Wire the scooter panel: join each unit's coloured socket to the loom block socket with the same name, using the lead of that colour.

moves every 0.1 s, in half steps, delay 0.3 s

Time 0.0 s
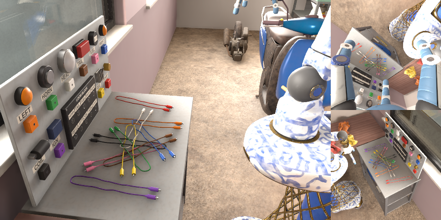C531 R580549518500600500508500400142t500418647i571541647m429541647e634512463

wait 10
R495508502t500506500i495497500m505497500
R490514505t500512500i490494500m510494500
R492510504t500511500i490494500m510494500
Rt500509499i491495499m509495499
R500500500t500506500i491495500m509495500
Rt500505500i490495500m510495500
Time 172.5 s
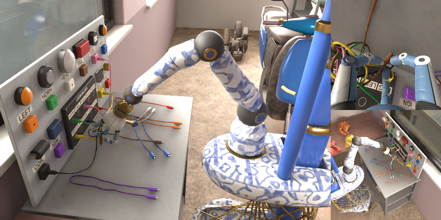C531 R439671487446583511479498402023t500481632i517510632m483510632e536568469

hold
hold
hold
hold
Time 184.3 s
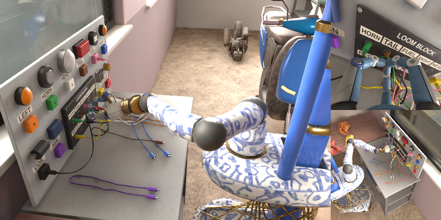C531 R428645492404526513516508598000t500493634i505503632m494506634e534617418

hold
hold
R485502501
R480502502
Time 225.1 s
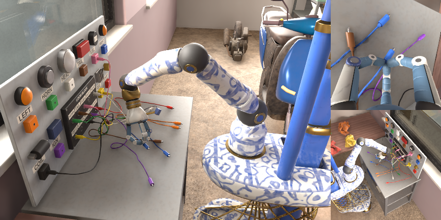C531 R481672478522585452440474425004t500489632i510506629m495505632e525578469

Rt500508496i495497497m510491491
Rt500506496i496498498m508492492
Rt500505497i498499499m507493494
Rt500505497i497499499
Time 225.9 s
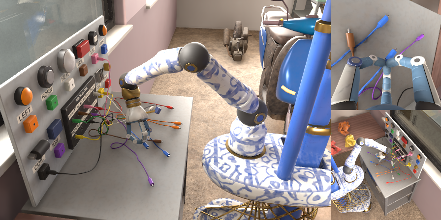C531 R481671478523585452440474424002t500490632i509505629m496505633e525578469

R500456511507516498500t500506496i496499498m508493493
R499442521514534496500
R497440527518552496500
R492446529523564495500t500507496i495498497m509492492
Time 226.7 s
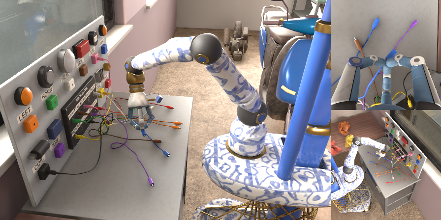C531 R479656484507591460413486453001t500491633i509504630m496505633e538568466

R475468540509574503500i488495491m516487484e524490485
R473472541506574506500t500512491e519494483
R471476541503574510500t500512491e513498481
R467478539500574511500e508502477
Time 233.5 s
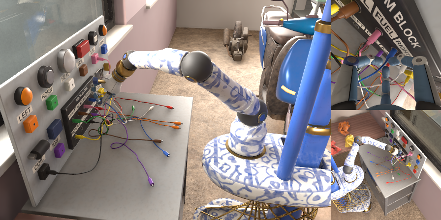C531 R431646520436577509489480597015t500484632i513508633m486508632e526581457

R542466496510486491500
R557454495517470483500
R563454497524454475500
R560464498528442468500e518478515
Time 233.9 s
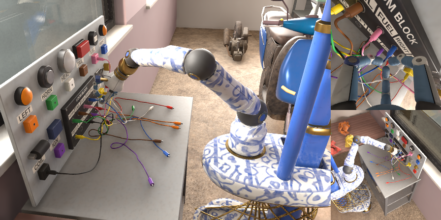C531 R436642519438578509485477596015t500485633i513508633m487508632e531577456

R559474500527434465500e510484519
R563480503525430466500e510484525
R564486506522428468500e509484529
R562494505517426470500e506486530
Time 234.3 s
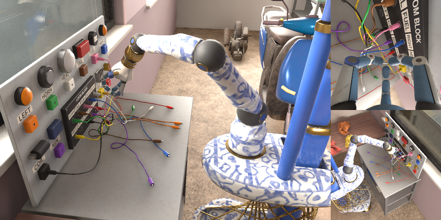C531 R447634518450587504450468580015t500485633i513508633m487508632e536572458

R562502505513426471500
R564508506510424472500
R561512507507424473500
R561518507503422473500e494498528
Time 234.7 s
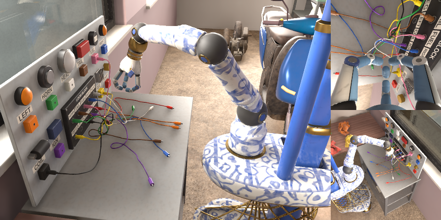C531 R463633519473596495408476531015t500485633i513508633m487508632e538568465

R559524508496422475500e488504528
R557528507493422476500e486506527
R554532509488422479500e484506526
R552536508486424480500e480508527
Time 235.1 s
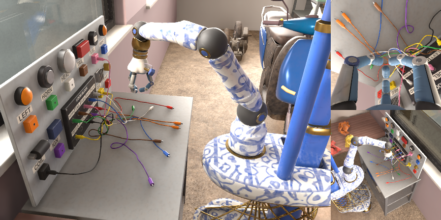C531 R475636520492599489402490482015t500485633i513508633m487508632e539566470

R549540507481424481500e478512526
R547542506476424483500e475518527
R544544507474426484500e474520527
R542550508471428486500e469524527
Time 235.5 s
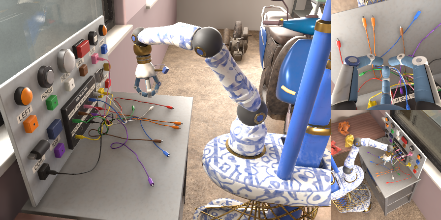C531 R487643521515597483426499432015t500485633i513508633m487508632e536567475

R540558508467432486500e467526528
R538566507466438488500e465530526
R532572505477460494500e471528517
R524574504489478496500
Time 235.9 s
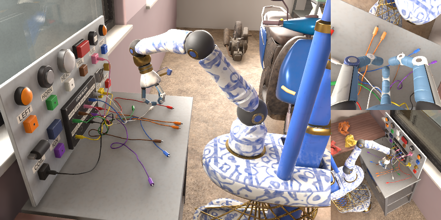C531 R498655522539589476477484404015t500485633i513508633m487508632e529573483

R514554503496492499500
R504534501
R500516500
hold
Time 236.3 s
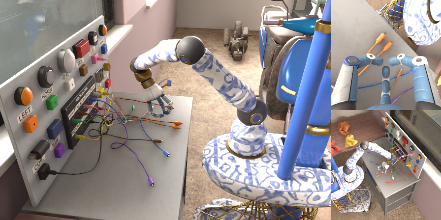C531 R504669523547584475496473404015t500485633i513508633m487508632e523579486

R500500500
hold
hold
hold
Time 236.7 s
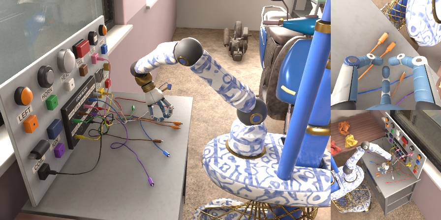C531 R504671523547585475496473404015t500485633i513508633m487508632e522579486

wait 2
R515512493
R531526485
R534534482
R528536487
R517532493
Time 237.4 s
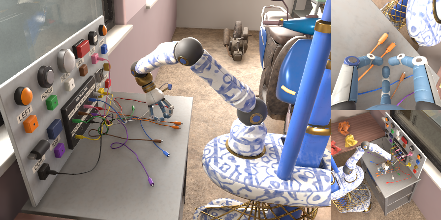C531 R505672523547585475496474404015t500485633i513508633m487508632e523579486

R505526498t500503500i498498500m502499500e491510495
R501518498t500505500i496497500m504498500e491510495
R501514498i499500500m504498500e494508498
R499516497t500504500i499501500m504497500e494506500
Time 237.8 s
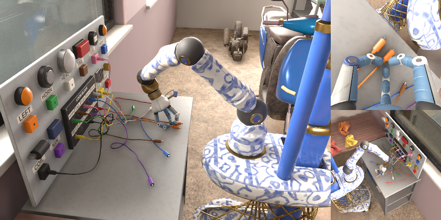C531 R511680520547585475496474404014t500485632i513508633m487508632e523579485

R499516497t500499500i500501501m504497500e494506500
Ri501501501m504497500
Rm504497501
Rt500502500i498499500m502498498
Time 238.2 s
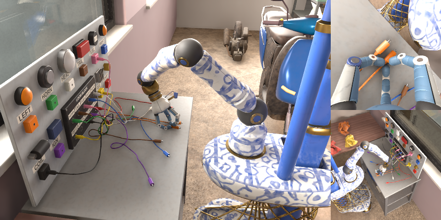C531 R511680520547585475495474403010t500489632i515508631m491506632e522579484

R501512498t500503499i496499499m503498496
R501504498
R501496498m503497497
R501488496
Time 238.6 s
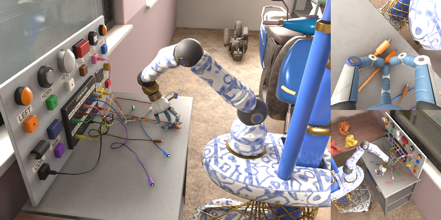C531 R511681520546585475495475403008t500489631i516508630m494504632e522579484

R501480498t500503499i498499500
R500472500t500504498i498498499m505496496
R500468500i497498499
R500468500t500505498i497498499m506495495
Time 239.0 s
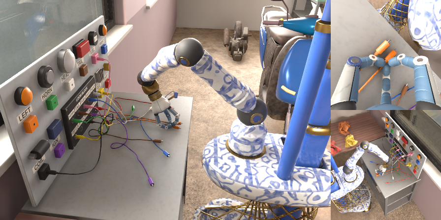C531 R511679520547585475496474404006t500490631i512507630m494505632e523578484

R500472500
R500482500t500506497i497498499m508493494
Rt500505497i498499499m506494495
Rm507493495
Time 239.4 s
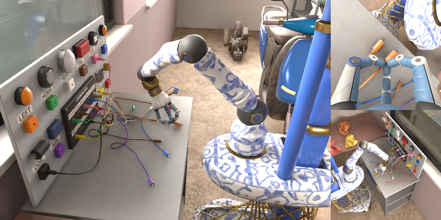C531 R511673520547585475496474404003t500491632i509505629m495506632e527575484

hold
R500498500t500506497i498499499m508493494
R500490500i497499499
R499478497502502501500t500506496m508492493
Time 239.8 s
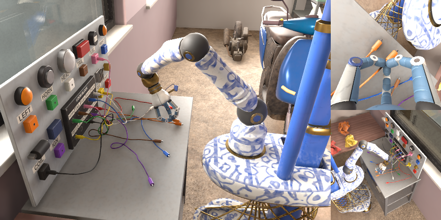C531 R511671520547585475496474404002t500491632i509505629m495506632e527574484

R494462487510512501500t500506496m509492493e524480479
R488450479520524503500i497498498e536472464
R484454473532538507500t500507495i496498497m510491492e545466457
R479464469539550510500e551466452
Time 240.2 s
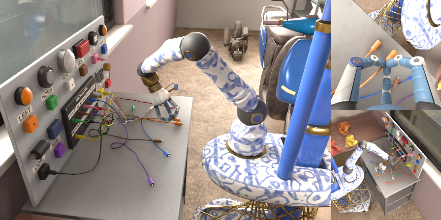C531 R511668519546585475494475403001t500492632i508504629m495506633e530572482

R476474466542558513500t500509494i494497496m512490490e553470453
R476480466540560514500t500510493i492496495m513489488e552476455
R474484465537562515500t500512492i491496493m515488486e550480456
R473488467534562518500t500513491i489495492m517487484e547484457
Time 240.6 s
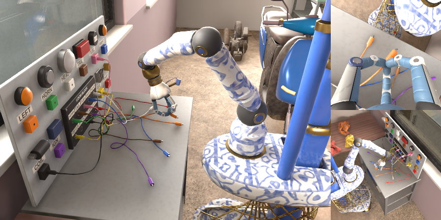C531 R507660514537592483470494405001t500492633i508504629m495506633e537567475

R472490467531562521500t500514489i488494490m518486482e545488457
R472492465528562523500t500514489m519486482e542494453
R472496467527564526500i487494490e537498449
R471498468523564530500e533506442
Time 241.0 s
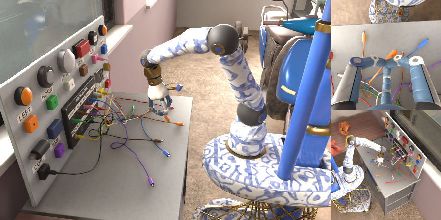C531 R500656507519598498427513433000t500493633i508503629m495506633e550562463

R469498468521562531500
R469500468517562531500i487494489m519486481
R468502470513562534500t500515488
R468504472512562538500
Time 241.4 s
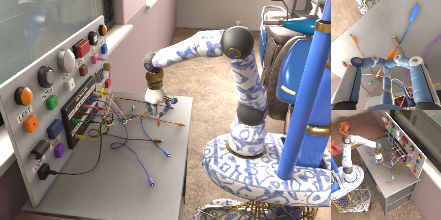C531 R494656501504599510405507470000t500493633i507503630m495506634e556562454

R466504471509560541500e517550417
R466504471506560542500e514556418
R465506473504558544500e513558426
R466508475501556545500e511562432
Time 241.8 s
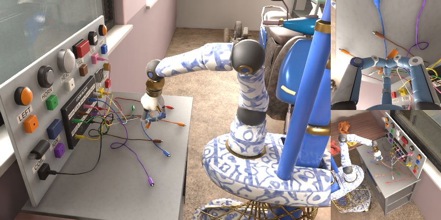C531 R487656495487596524403483515000t500493633i507503630m495506634e560568439

R464510477496554547500e512566436
R461512478495554549500e508572441
R458512481493550550500e503574448
R447514481491544550500
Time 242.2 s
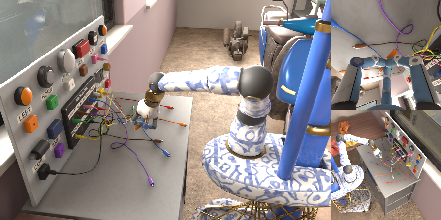C531 R479657490471589536427455552000t500493633i507503630m495506634e563581423

R429520484492530533500
R413524488496516518500
R407522499
R410518508e422532521
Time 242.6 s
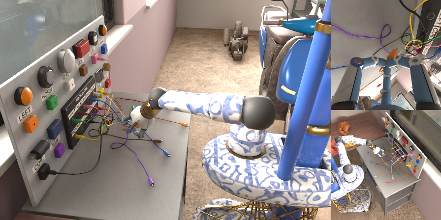C531 R469660486456577546471439574000t500493633i507503630m495506634e563597411

R419512518
R429508521
R439502523
R450500521
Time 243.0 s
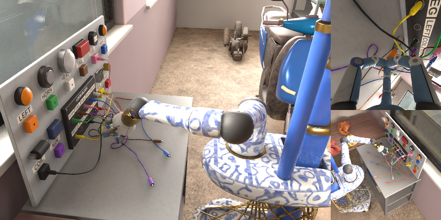C531 R450664485454574549482439577000t500493633i507503630m495506634e548607412

R460498518
R469496515t500511491i491496493m515488486
R480496510t500511492i492496494m515488487
R485498505
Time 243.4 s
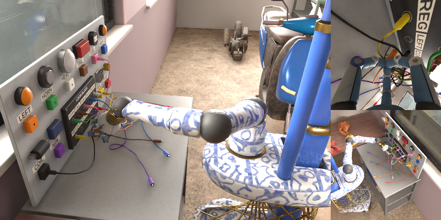C531 R436665490454574548482439577000t500493633i507503630m495506634e534610420

hold
Ri491496493
Rt500512491i490496493m516487486
R500498500500500500500t500513490i489495491m517486484
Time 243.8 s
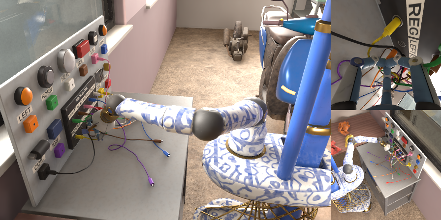C531 R432665492453574548481439577000t500493634i508503630m495506634e532611422

Rm517487484
Rt500512491i491496493m515488486
hold
hold
R496500501497504501500
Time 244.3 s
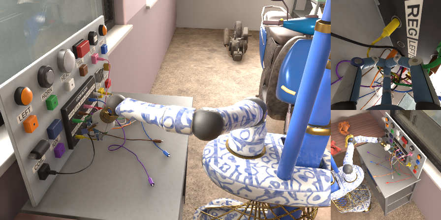C531 R432665492453574548481439577000t500493634i508503630m495506634e532610422

R492502499495508502500
R487502500495508502500
R487500500495508502500t500513490i489495491m517487484
R489500500t500514489i487494490m518486482
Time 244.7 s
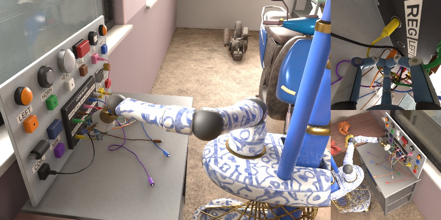C531 R431665492453574548483439578000t500493634i508503630m495506634e531611422

R490500503t500515487i486493488m520485480
R490500503
R490500503500500500500
R489502502501496504500
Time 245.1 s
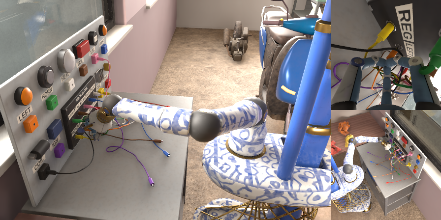C531 R429665491454575548488441580000t500493634i507503630m495506634e530613423

R488502504500494511500e501506496
R486500504500494513500e504504495
R486500504500494511500e502494501
Re501492503
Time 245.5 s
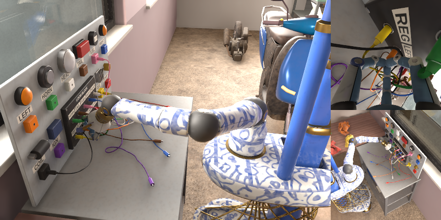C531 R428665492451573548488440579000t500493634i507503630m495506634e530613423

R489500502501498503500
hold
hold
R484502503501498503500
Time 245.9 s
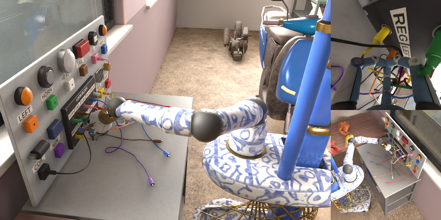C531 R427665492445569546489439579000t500493634i507503630m495506634e531612422

R480502503500496506500
R475502504
R477500505501498503500
hold
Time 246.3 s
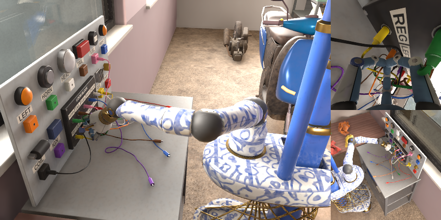C531 R426665492443568546489438578000t500493634i507503630m495506635e531611422

R480500503
R487500502
R496500501
R503500499
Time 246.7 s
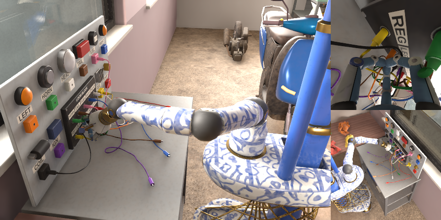C531 R426665492442567546490438578000t500492633i507502630m495506634e531611423

R504500499
R504500499
Rt500513491i490496492m516488485
Rm516487485
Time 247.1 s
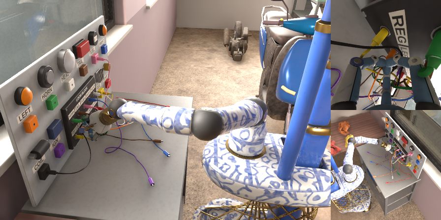C531 R426665492441567546490438578000t500493634i507502630m495506634e532610422

Rt500514489i488495490m518486483
Ri487494489m518486482
Rt500509492i491496493m513489487
Rt500499496i499501498m501496494
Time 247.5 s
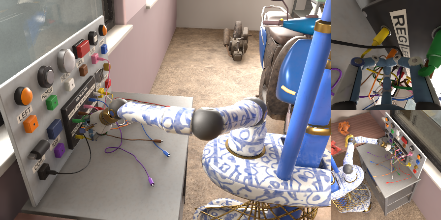C531 R426665492441567546490438578000t500494634i507503631m495506635e532610422

R504498499t500492498i505504501m492501497
Rt500491499i506505502m491502498
Rt500492500i507506503m490502500
Rt500494501m493502501
Ri504503502m498501501
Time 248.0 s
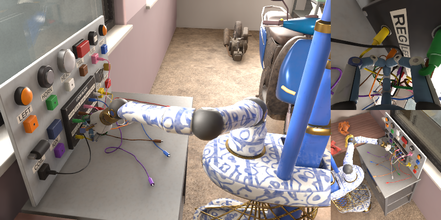C531 R427665492442567546490438578008t500487632i510506631m491506632e532610422

hold
Rt500501500i501500500m501500500
R504498499t500506497i494496495m506497496
R514496496t500510495i488492492m510494493
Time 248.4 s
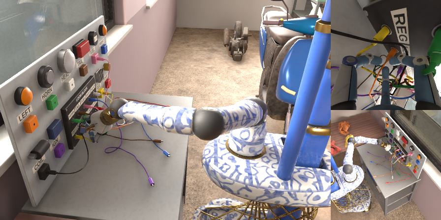C531 R427665492441567546490438578019t500482633i514509633m485508633e533610422

R530492494498502499500t500510494i487492490m512493491
R556482490496508501500t500497502i505502503m496502503
R581474488490514499500t500494504i509505506m494504505
R598470486481530500500i510506507e562492463
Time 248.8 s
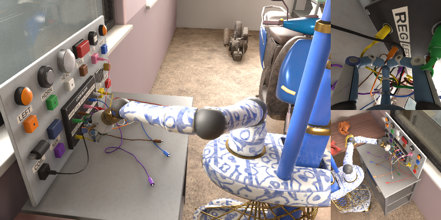C531 R429664492442567546490438578002t500490629i507504628m492504628e534609421

R605468486473546499500i507505505e558508461
R606466489470556500500i501501501e549514469
R605466497470560500500i498499499e540510478
R602468506475562500500e527508484
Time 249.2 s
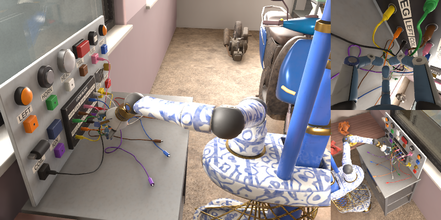C531 R449658488451573547506449586016t500485632i516509634m487507632e548605413

R600468516477564498500e514506490
R596470534479566499500e496502501
R589474555481566500500e477500511
R571480574485566499500
